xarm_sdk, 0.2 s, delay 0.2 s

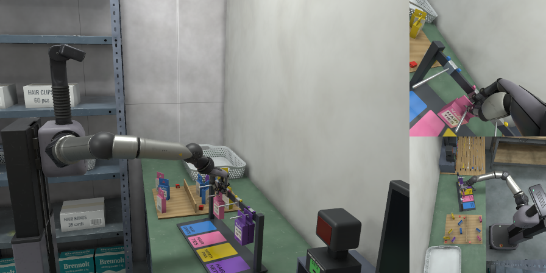R 632 -310 203, 9 5 -99, 98 17 10, 0, tips 13 31 105, 20 44 106, 5 45 105, -9 36 48. Base. Camera 324 -1436 721, 21 94 -26, 98 -21 1
arm.set_servo_cartesian([632.3, -310.0, 203.2, 174.4, -1.8, 100.2])
arm.set_gripper_position(5)
arm.move_thumb(12.8, 31.5, 104.6)
arm.move_index(20.4, 44.4, 106.2)
arm.move_middle(5.0, 44.7, 105.5)
arm.move_ring(-8.6, 35.8, 47.9)
base.move(0.0, 0.0, 0.0)

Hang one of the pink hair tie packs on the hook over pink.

arm.set_servo_cartesian([632.8, -310.3, 208.3, 156.1, 0.0, 99.7])
arm.set_gripper_position(159)
arm.move_thumb(12.7, 25.0, 104.6)
arm.move_index(19.8, 53.6, 106.3)
arm.move_middle(5.0, 51.9, 105.3)
arm.move_ring(-8.6, 34.8, 51.9)
